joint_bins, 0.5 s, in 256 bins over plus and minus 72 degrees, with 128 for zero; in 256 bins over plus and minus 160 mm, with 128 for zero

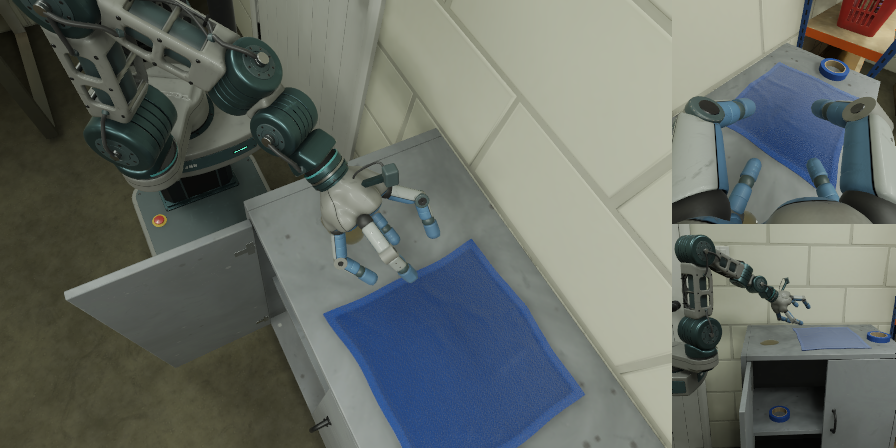R joints 29 -79 -5 129 17 2 139, 584 211 141, 72 40 -56, 8 -86 -51, 98, tips 0 -59 157, 58 0 157, 0 58 157, -58 0 157. Torso joints 541. Camera 748 -41 767, -36 27 -90, 45 89 9

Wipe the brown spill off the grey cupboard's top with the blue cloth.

107 146 158 100 142 140 152 168 128 128 128 128 128 128 128 128 128 128 128 128 128
